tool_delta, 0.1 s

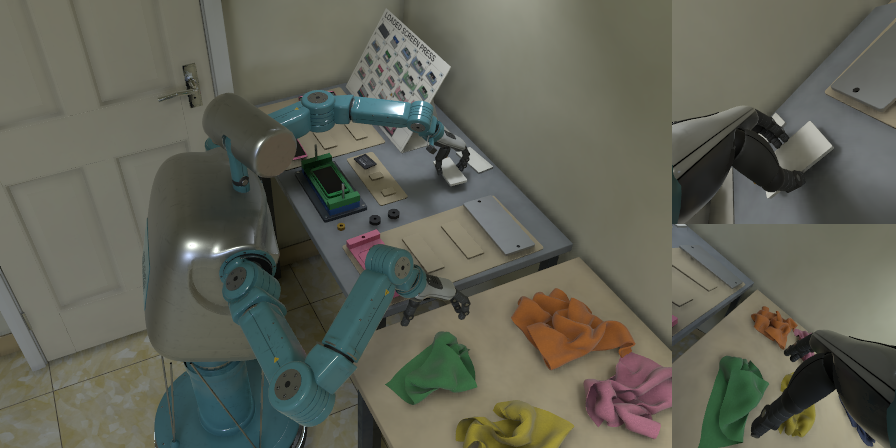R 175 1125 934, 0 100 0, 97 0 23, 96, tips 15 -12 123, 21 106 124, 4 106 125. L 306 1279 1615, -1 100 0, -94 -1 -33, 49, tips 15 -15 124, 21 -79 125, 4 -80 125. Base. Camera 1318, -2 68 73, 100 2 0

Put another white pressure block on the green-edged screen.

R499498499500500500500 L501502498500500500485t500490499i500506499m500503499 B455493500
